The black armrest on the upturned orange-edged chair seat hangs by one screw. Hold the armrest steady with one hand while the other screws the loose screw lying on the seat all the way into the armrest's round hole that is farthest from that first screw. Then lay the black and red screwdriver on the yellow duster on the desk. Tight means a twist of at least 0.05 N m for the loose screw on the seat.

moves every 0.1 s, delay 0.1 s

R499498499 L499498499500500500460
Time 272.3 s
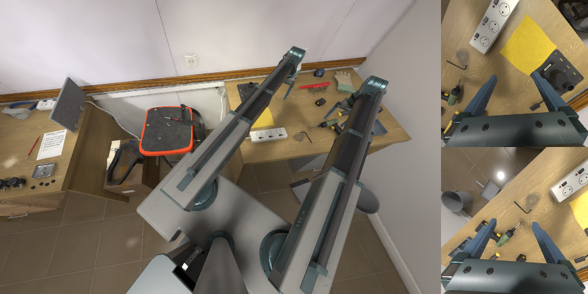C562 R655671387500600500419500558080e641608365 L587671435500600500419500558080e572608414

R492498500501499499500 L491498500500496500460
R480498501502497498500 L477498502500491500460
R464497502504495498500 L459498504500484501500
R450497504505493497500 L443498506501477502500
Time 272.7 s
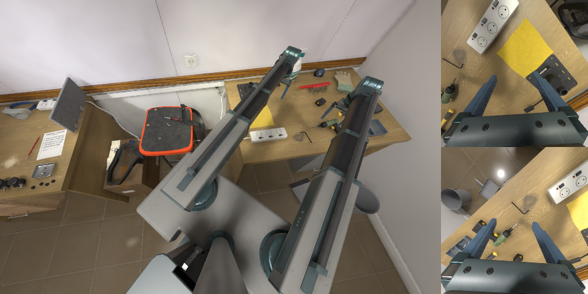C562 R647671387502600503416500555080e632608363 L578671436499600500412500547069e563608415

R442497505506492496500 L435498507501472502461
R441496505507492496500 L432498507501471501500
R441496505507491497500 L432498507500471502500
R441496505507490497500 L434498507500471502500
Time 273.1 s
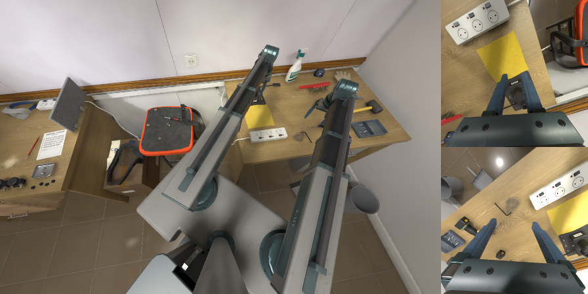C562 R622670389507599513410500544080e607608357 L549671439497600500400497506030e540608416

R441495505507490497500 L433498508501471502500
R441495505507490497500 L433498507501471502500
R442495505507490498500 L434498506501470502500
R442494505507490498500 L434498506501470503500
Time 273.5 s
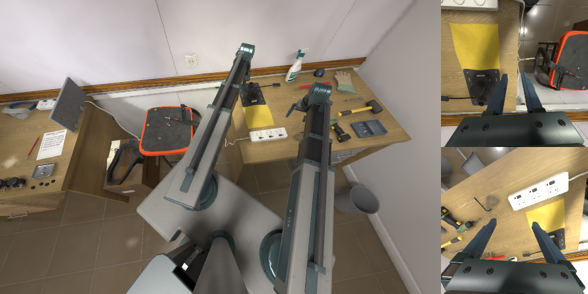C562 R599669391508597523405501532080e590608353 L524671442495600499405495468030e522608418

R441494505507490499500 L433498507501470503500
R440493505508489499500 L433498507501470502500
R441493505508489499500 L434498507501470502500
R441492504508489499500 L434498506501470503500
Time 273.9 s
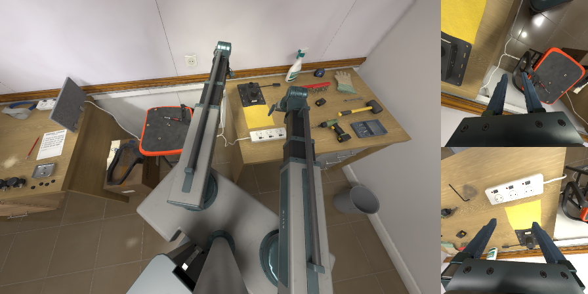C562 R574667393506594535401500516080e569608347 L495671445493600498430494429030e498608421

R440492505507489500500 L434498506501470503500
R440492505507489500500 L434498506501470503500
R440491505508489500500 L433498507501470503500
R441491504508489501500 L434498506501471503500
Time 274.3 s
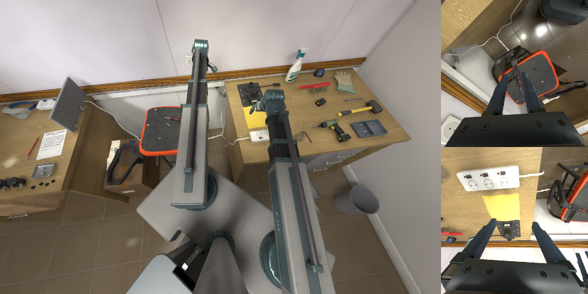C562 R547664396501589545400501500080e550608342 L466670448491599495469493405030e475608425

R441491504507489501500 L435497506501471503500
R441490504507490501500 L435497506501471503500
R440489504508490502500 L434498506501471504500
R441489503508489502500 L434497506501471504500
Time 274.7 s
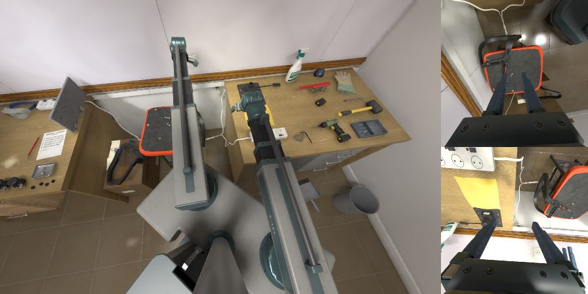C562 R521660398492584554401500485080e533608339 L437670451491599492512493401030e451608430

R440489503507489502500 L434497506501471504500
R440488504507490502500 L434497506501472503500
R440488504508491502500 L434497506501473504500
R440488504507491503500 L434497506501473504500
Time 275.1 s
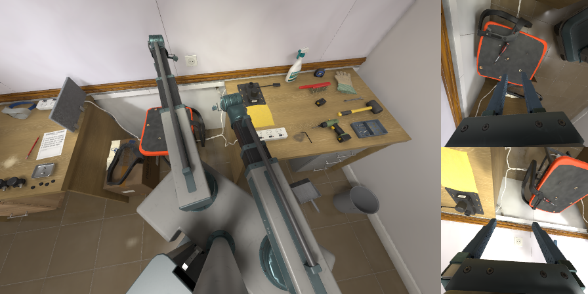C562 R495656399481577561405500470080e518608337 L408670454490599489553496415030e426608436

R448489503506491503500 L443497505501476504500
R460490502505493502500 L457497504501482503500
R477493500503496502500 L475497502501490502500
R492496499
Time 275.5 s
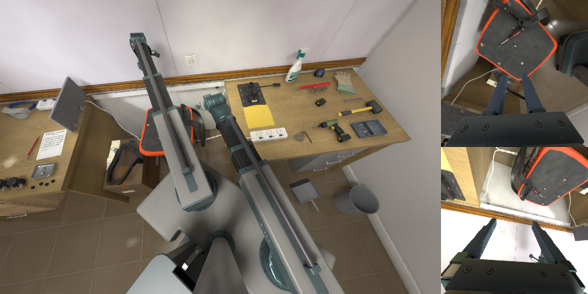C562 R474652400472571564409500459080e503608337 L385670456490599486578500437030e403608441

hold
L502497499500500500500
hold
hold
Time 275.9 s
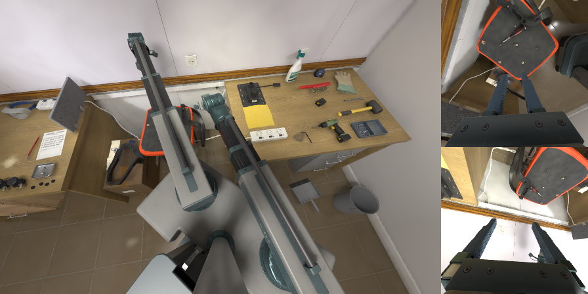C562 R474652400471571564409500459080e503608337 L385670456489598486578500438030e402608442

L500497499
hold
R501498498
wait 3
L501498499
R500500499 L501500499
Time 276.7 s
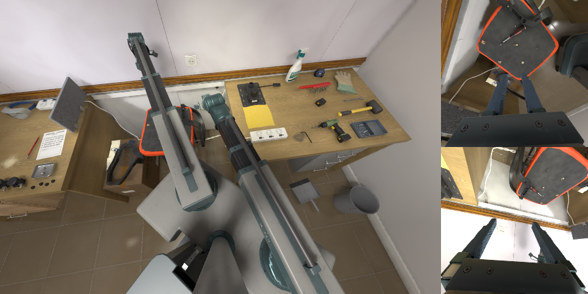C562 R474652400471571564409500459080e503608337 L385670456489598486578500437030e402608442

R500504499e499506500 L501503499e500506501
R500507499e499509500 L500507499e500509501
R501511499e499513500 L500510499e499513501
R501514499e499516500 L500514499e499516501
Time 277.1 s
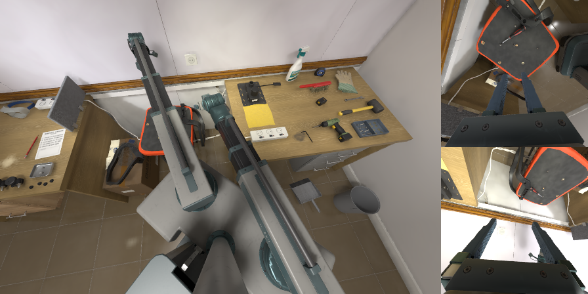C563 R478660397472571565408500460080e506614333 L389677454489599486577500436030e406614439

R501517499e499519500 L500517499e500519501
R500520499e498521501 L500520499e499521500
R500523499e498522502 L501522499e499522499
R500526499e497522503 L501525499e499522499
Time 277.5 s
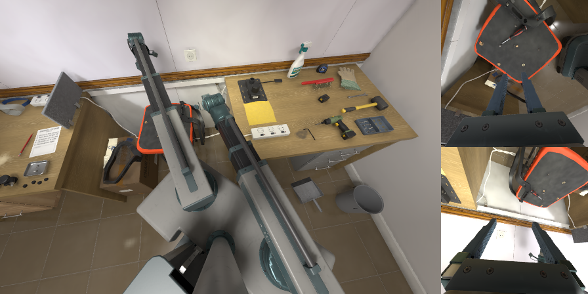C563 R475655391472571565408500460080e504609327 L387673448489599487577500437030e404609433

R501526499501500500500e498522503 L501526499e499522499
R501524499e498522501 L500526499e499522499
R500524498e499522501 L500526499e499522500
R500523498e499522501 L500525499e499522500
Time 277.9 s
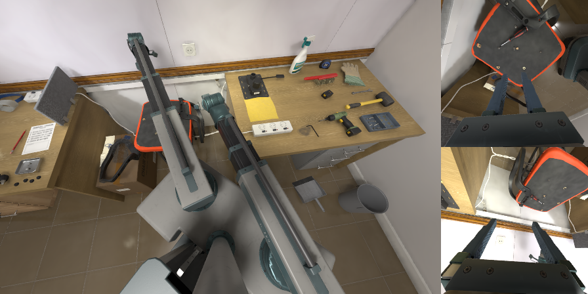C563 R474659396472572564408500460080e502612332 L385676453490599487577500437030e402612437

R500524499e499522501 L500526499e499522500
R501524499e499522502 L500526499e500522500
R501524499e499522501 L501526499e500522500
R501524499e499522501 L501526499e500522500
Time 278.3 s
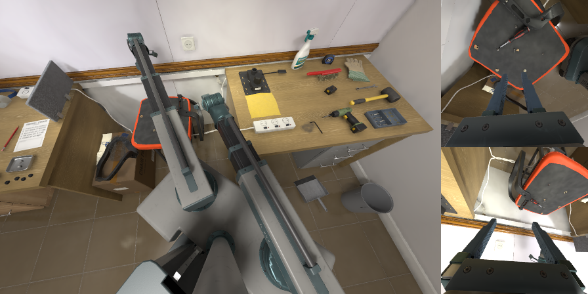C564 R477657392473572564408500461080e505611329 L389674450490599487577500436030e405611434

R500524499e499522502 L501526499e500522500
R500524499e499522502 L500526499e499522500
R500524499e499522502 L500526499e499522500
R500523499e499522501 L500525499e499522501
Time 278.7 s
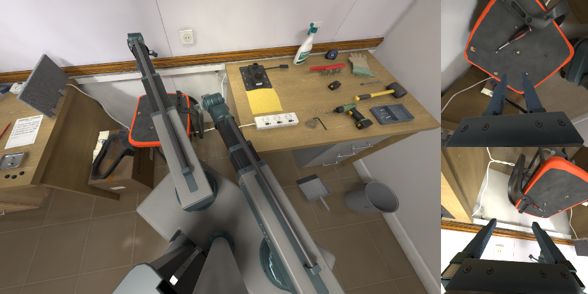C563 R475656394472572564408500460080e503609331 L386673450490599487578500437030e403609435

R501523499e499522501 L500525499e500522500
R501524499e499522501 L500526499e500522500
R500524499e499522502 L501526499e500522500
R500524499e499522502 L501526499e500522500
